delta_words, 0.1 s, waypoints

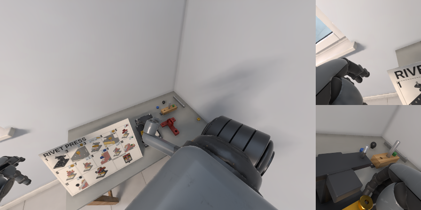R -38 705 437, -17 98 9, 46 0 89, 19, tips 12 31 123, 25 67 125, 6 65 123, -13 40 63. L -545 489 96, 1 100 1, 82 0 -58, 96, tips 17 13 122, 29 -106 123, 6 -107 125, -18 -107 121. Base. Head -44 47. Camera 1547, 0 73 69, 100 0 0

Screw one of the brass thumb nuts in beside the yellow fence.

R left 2 up 1 away 2 cw 10 tipright 1 close 13t502500500i500499500m500501500r500500501 L down 1 away 1 tipaway 0t500500500m500500500r500500500 B500500500
